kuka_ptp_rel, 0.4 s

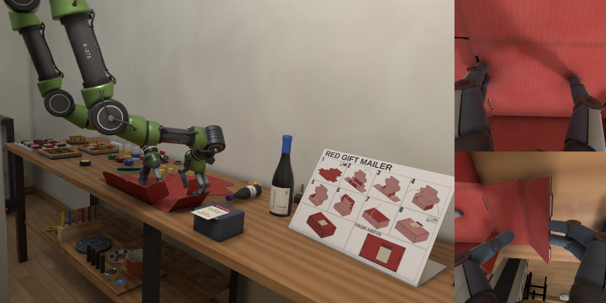R joints 16 10 74 47 -100 72, 501 -237 71, 1 17 -99, 6 -98 -16, 49, tips 0 -32 130, 12 34 130, -12 34 130. L joints -14 11 66 41 -70 92, 504 42 16, 1 0 -100, 1 -100 0, 126, tips 0 75 145, 12 -75 146, -12 -75 146. Torso joints 792. Base. Camera -255 -1222 463, 67 72 -19, 74 -67 7

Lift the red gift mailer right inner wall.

R: PTP_REL {A1 4.47, A2 3.93, A3 -13.65, A4 12.75, A5 -3.69, A6 -10.31}
R: GRIP(40.1)
R: SET_index({index_x 0.0, index_y -1.7, index_z -0.3})
R: SET_middle({middle_x 0.0, middle_y -1.6, middle_z 0.6})
L: PTP_REL {A1 -0.07, A2 0.13, A3 -0.16, A4 -0.04, A5 0.04, A6 0.06}
L: GRIP(116.6)
L: SET_thumb({thumb_x 0.0, thumb_y 0.9, thumb_z 0.8})
L: SET_index({index_x 0.0, index_y 1.1, index_z 1.1})
SET_base({forward 0.0, left 0.1, turn_left 0.04})
